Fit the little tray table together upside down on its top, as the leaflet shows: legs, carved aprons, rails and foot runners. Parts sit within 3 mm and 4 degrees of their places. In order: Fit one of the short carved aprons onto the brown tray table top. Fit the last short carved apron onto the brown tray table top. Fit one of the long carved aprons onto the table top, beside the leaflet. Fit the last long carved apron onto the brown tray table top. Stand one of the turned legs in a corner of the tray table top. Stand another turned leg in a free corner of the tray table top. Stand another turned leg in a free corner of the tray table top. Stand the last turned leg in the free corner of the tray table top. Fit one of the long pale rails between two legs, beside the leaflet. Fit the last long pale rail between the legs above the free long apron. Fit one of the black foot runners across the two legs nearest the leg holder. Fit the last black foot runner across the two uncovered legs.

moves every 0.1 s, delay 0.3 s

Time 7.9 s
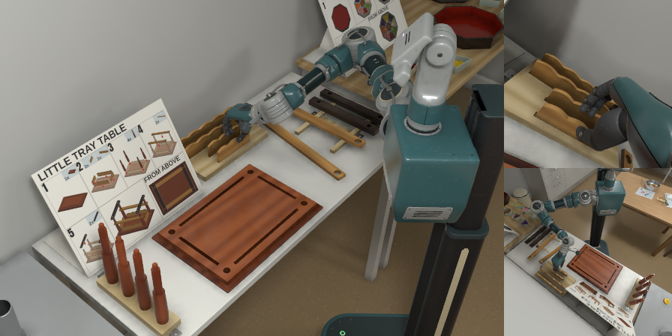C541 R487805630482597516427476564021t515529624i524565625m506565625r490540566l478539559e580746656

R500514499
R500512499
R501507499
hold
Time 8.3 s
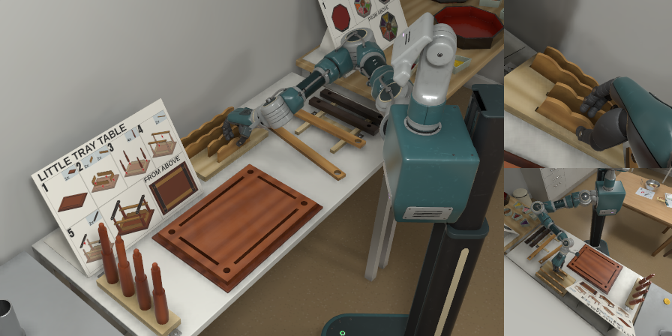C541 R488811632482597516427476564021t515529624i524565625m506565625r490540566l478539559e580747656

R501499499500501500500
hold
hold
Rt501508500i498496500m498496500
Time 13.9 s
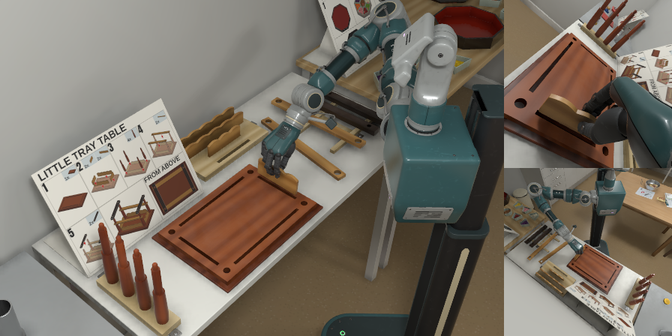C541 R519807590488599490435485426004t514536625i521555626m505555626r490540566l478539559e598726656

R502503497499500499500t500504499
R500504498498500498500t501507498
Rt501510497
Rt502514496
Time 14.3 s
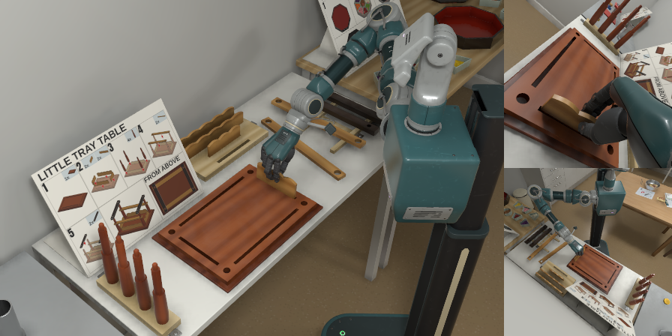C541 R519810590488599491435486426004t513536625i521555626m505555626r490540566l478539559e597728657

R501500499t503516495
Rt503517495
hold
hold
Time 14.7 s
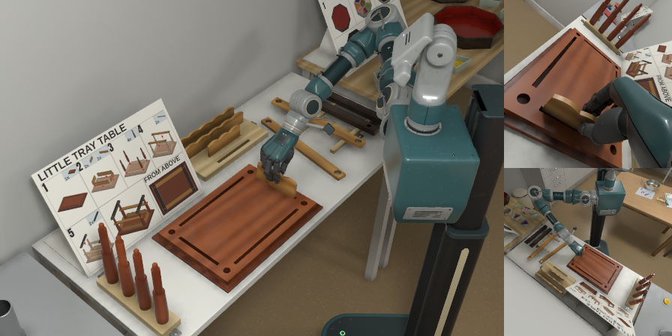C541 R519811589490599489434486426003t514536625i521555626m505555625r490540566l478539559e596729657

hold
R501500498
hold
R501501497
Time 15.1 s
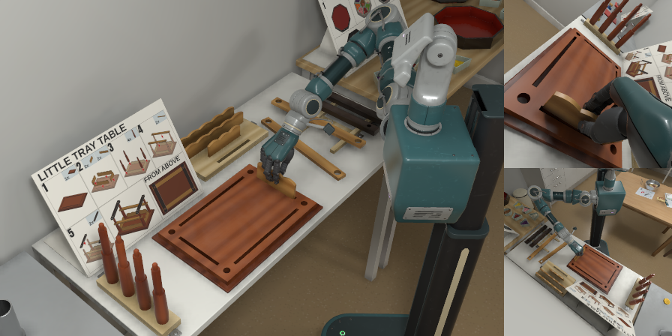C541 R519811590490599490434486426003t515538625i521557627m505556626r490540566l478539559e596729657

hold
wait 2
R500493498500500499500
R500486499499500499500
R499480499499500499500
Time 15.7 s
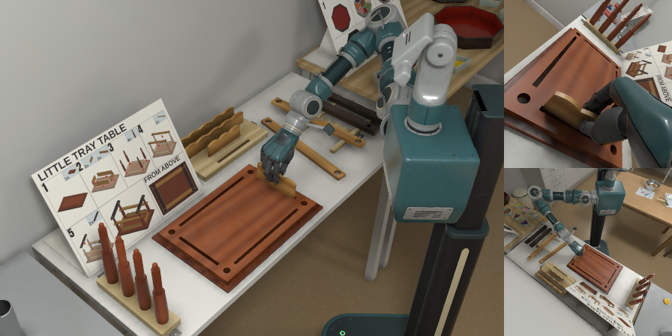C541 R519811589490599490434486426003t515538625i521557627m505556626r490540566l478539559e596729657

R500480499
R500483498
R501487498
R501493498
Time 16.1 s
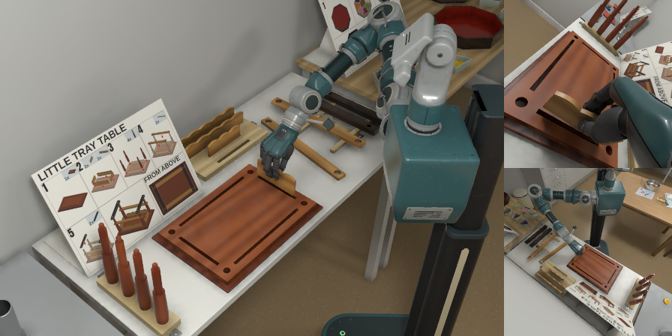C541 R519807590491599489434486426003t515538625i521557627m505556626r490540566l478539559e597727657

hold
hold
R501506498502499500500
R502513498505498501500
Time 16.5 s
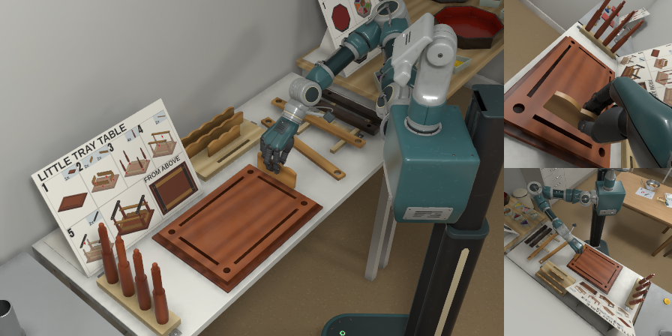C541 R519802590492599489434486426003t515538625i521557627m505556626r490540566l478539559e599725656

R503517497506497502500
R503517497506497502500
R502514498
R502511498
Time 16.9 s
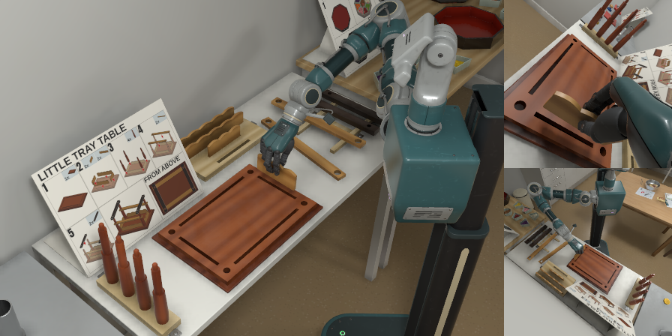C541 R519804590491599491435488425003t515538625i521557627m505556626r490540566l478539559e598726656

R502507498501500500500
R502504498
R501503498499500499500
R500504499498500498500
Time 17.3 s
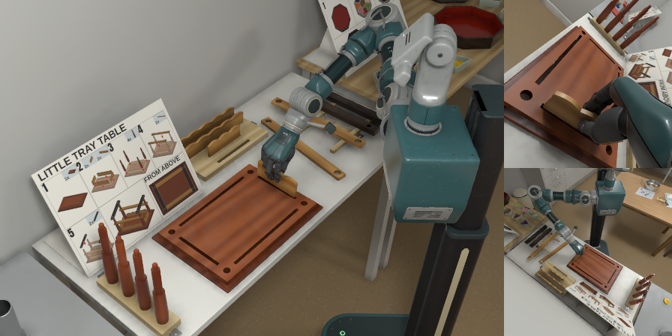C541 R520810590490599496437491423003t515538625i521557627m505556626r490540566l478539559e596729657

hold
hold
hold
R500505498499500499500
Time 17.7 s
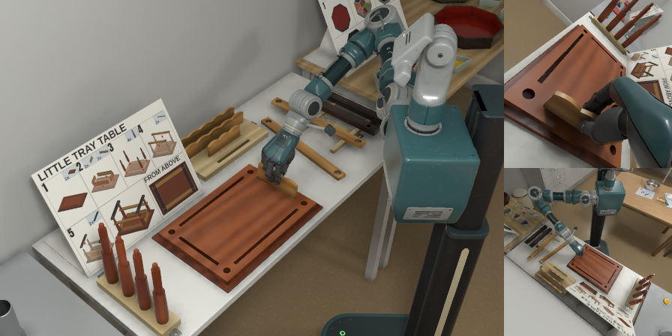C541 R520812590492600495437491423003t515538625i521557627m505556626r490540566l478539559e595730657

R500510499
R500509500499500499500
hold
hold
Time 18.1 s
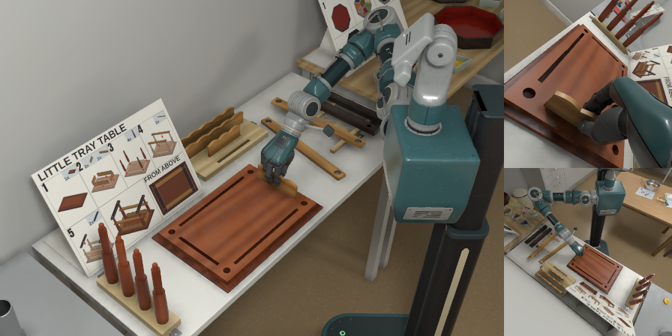C541 R520814589493600494437491423003t515538625i521557627m505556626r490540566l478539559e595731657

R501499498
Rt499493500i500504501m500504500
Rt500495499
Rt501497498i499504500m501504499
Rt500493499i499504500m500504499
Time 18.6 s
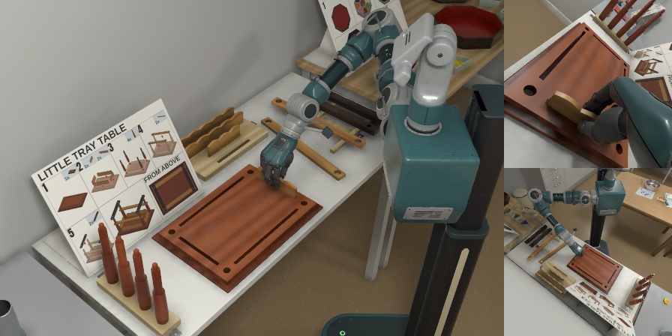C541 R519815590493600494437491423003t515538625i521557627m505556626r490540566l478539559e594733657

Rt498491500i500504500m500504499
Rt498493501i501504500m499505500
Rt498497501i501504500m499505501
Ri500504500
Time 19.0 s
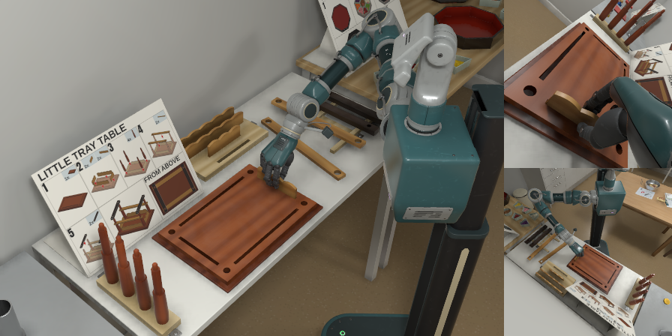C541 R519815590493600494437491423013t515533623i520561627m505561625r490540566l478539559e594733657

Ri500504500
Ri500504500
Ri500503500
hold
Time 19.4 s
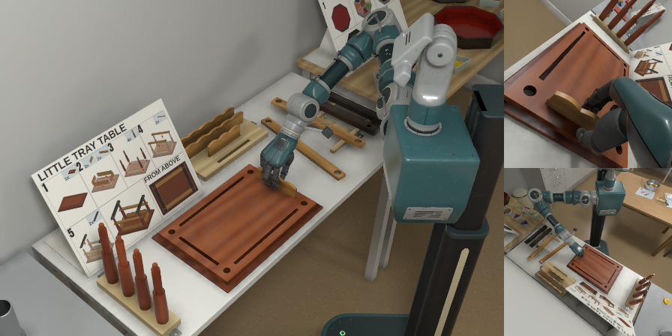C541 R519815590493600494437491423025t513526624i521566627m504567626r490540566l478539559e594733657

hold
R501491498t502501500i503496498m502499499
R500480499
R499468500500502500500m502499500
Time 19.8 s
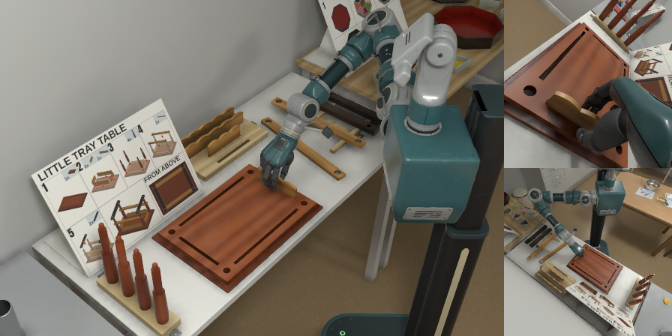C541 R519815590493600494437491423027t513527624i521570627m504567626r490540566l478539559e594733657

R497463503500505500500
R492469509499510501500
R488481515499515501500
R485492518499518501500
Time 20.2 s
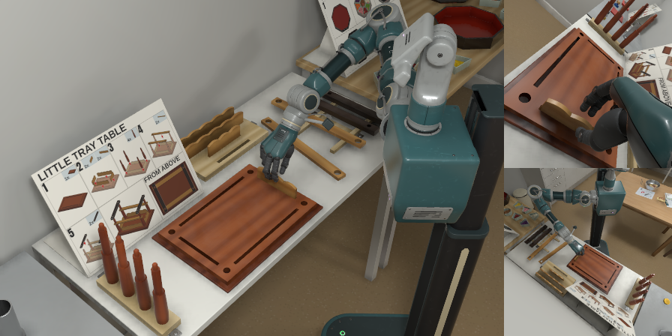C541 R519806590493600494436491424024t514527624i524566625m506566625r490540566l478539559e596729657

R484498518499519501500
R484500518499520501500
R485500518499520502500
R485500518499519502500
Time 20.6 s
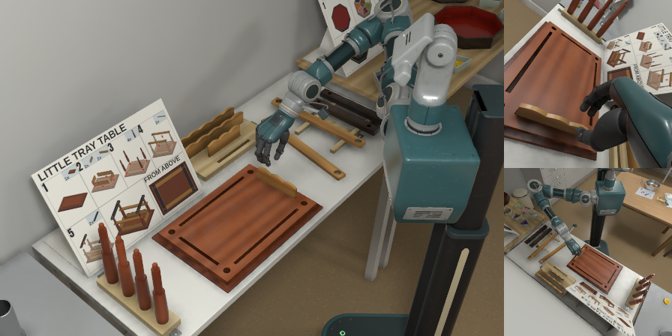C541 R514799597491599494421489439024t515527624i524566625m506566626r490540566l478539559e600722656

R485500518500519502500
R484500519500519502500
R484499518500520502500
R484500518500520502500
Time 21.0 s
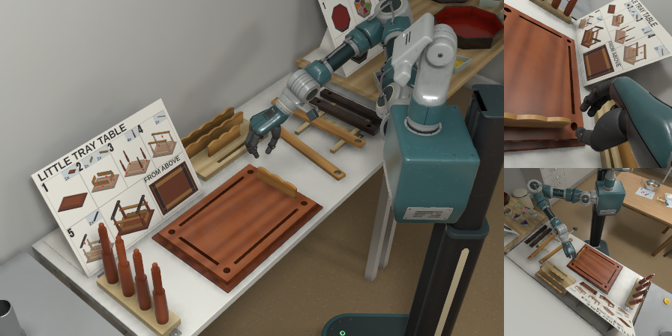C541 R508799604488599495409487460024t515527624i524566625m506566626r490540566l478539559e600723656

R485500518500519502500
R485500519500519502500
R484499519500520503500
R484499518500520502500
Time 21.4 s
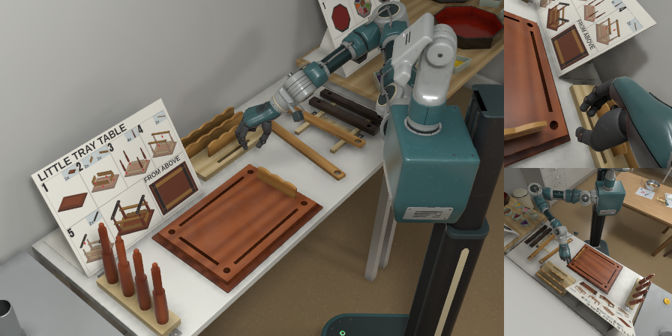C541 R501799612484599498402484487024t515527624i524566625m506566626r490540566l478539559e599727656

R484499518501519502500
R484499518501519502500
R485500518501519502500
R485500518501519502500
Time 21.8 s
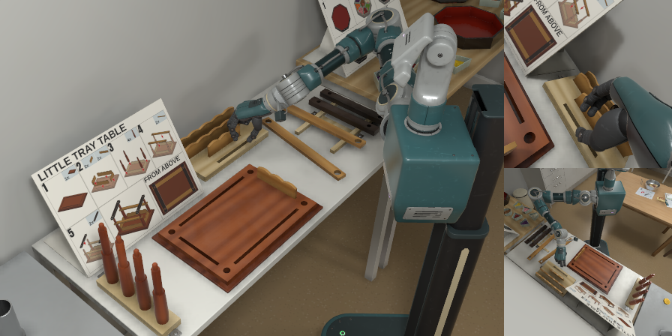C541 R493799622482598503403481518024t515527624i524566625m506566626r490540566l478539559e595732657

R485499518502519502500
R485499516502518502500
R486500515501517501500
R488506513501515501500
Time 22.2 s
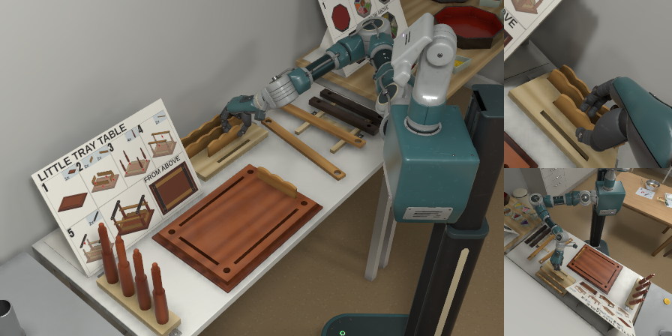C541 R487799630481598509412479543024t515527624i524566625m506566626r490540566l478539559e589739657

R491512510501512501500
R495515506501507501500
R499513502
R501508500
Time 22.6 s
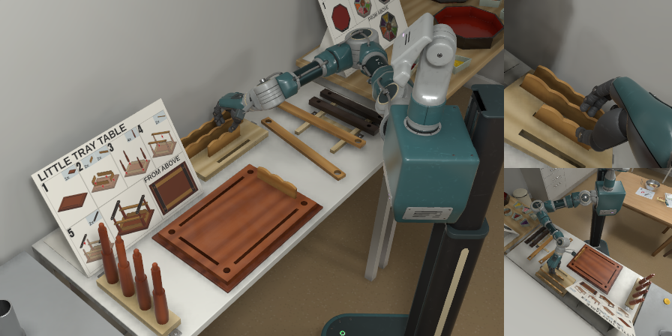C541 R481801637482597514425477562024t515527624i524566625m506566626r490540566l478539559e582747656

hold
hold
hold
hold
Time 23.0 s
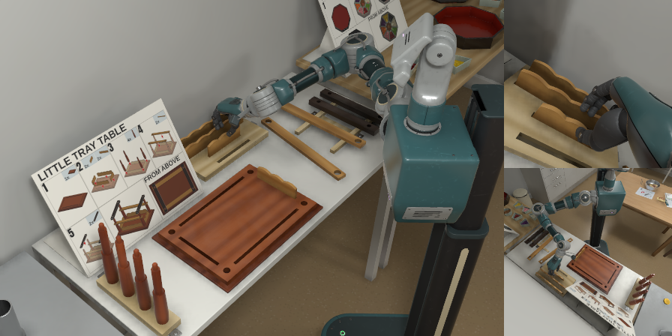C541 R480806638482597516427476564024t515527624i524566625m506566626r490540566l478539559e579750655

hold
R501498499
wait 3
R500504500t501503499i500499500m500498499
R500510500501500500500t501508498i499497499m500496498r500500498l500500499
R501515499t500502500i500499500m500498500r499500500l501500500e497502499
R501516499t500506499i500497499m500497499r500500499l501500499
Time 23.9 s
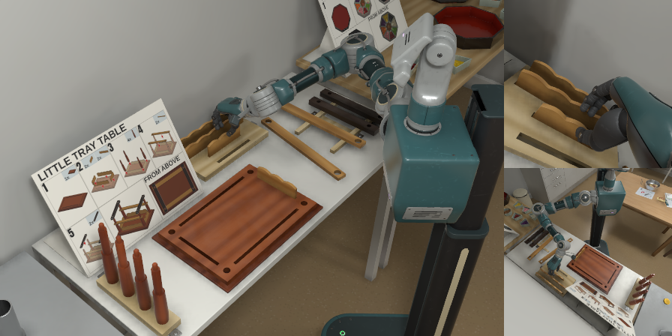C541 R480805638482597516427476564024t515527624i524566625m506566626r490540566l478539559e579750655

R501513499500500500500t501509498i499495499m500495499r500500497l501500497
R501512499t500497501i500500501m500502501r500500501l500500501
R501506499
R501502499i501503501m500504501r500500502l500500502
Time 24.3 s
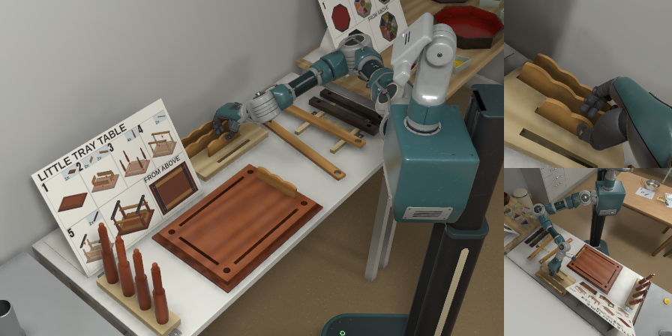C541 R480811638482597516427475564016t515532624i524564625m506563625r490540565l479539559e578751655

hold
hold
Rt501508500i498496500m498496501
Rt500507500
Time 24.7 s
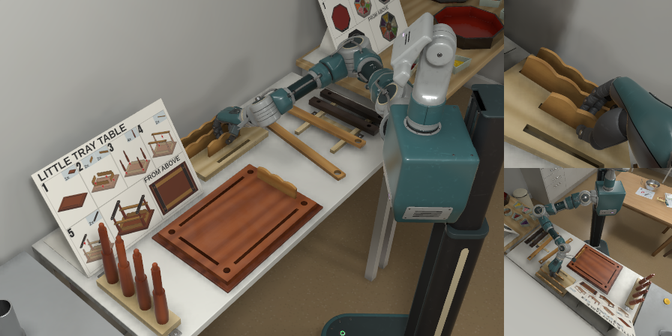C541 R480814638482597516427476564019t515530624i524564626m506565625r490540566l479539560e578753655

Rt501508500m498496501
Ri499496500m499495500
Rt500503500i499496500m500495500
Rm500495499
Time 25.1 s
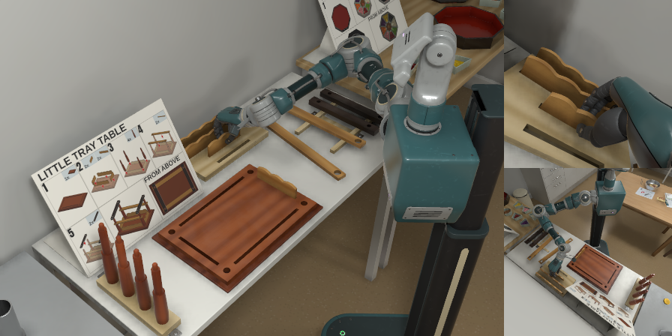C541 R480814638482597516427476564012t516535625i522562626m505562626r490540566l479539560e578753655

Rt500504499i500496500m500493498
Rt499506498i500496500
hold
Rt499507498i499493498
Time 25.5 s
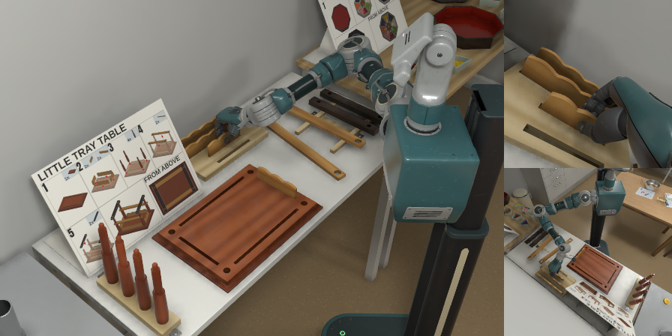C541 R480814638482597516427476564006t516537625i521558626m504558627r490540566l479539560e578753655

Rt499508497
Rt499510497m501495498
R501498499
R501490499
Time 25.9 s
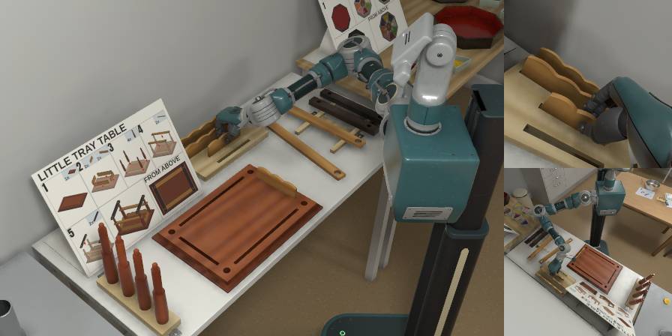C541 R480814638482597516427476564004t515537625i521556627m503556626r490540566l479539560e578753655

R500480499
R500468496500499500500
R500460491500497500500
R498460479500491500500
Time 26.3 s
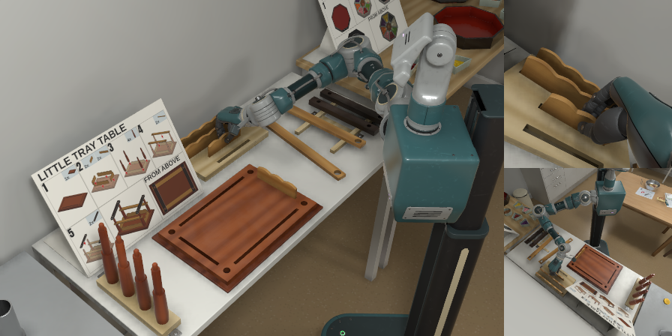C541 R480813638482597516427476564004t515537625i521556626m504556626r490540566l479539560e578752655

R497467466500486500500
R496481457500483499500
R496492454499481499500
R495499453499480500500
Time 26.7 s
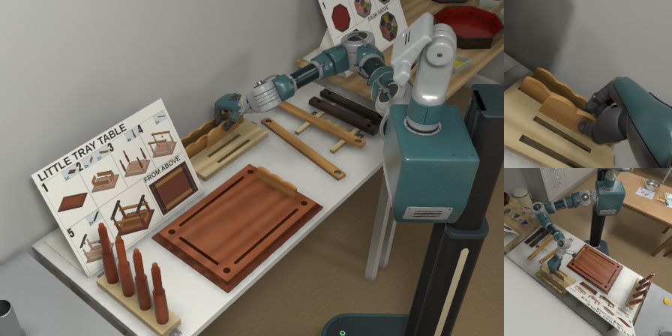C541 R479799634481597515424476560004t514537625i521556626m504556626r490540566l479539560e579748655

R496499453499480500500
R496500452500480500500
R495499453500481500500e483506494
R496500453499481499500e483506494
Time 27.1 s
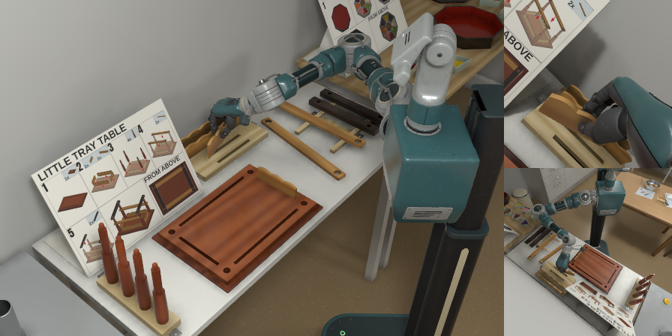C541 R477794616479597510411477538004t514537625i521556626m504556626r490540566l479539560e575751654

R496499453499481499500
R496499453500480499500
R495499453500480500500
R495499453499481500500
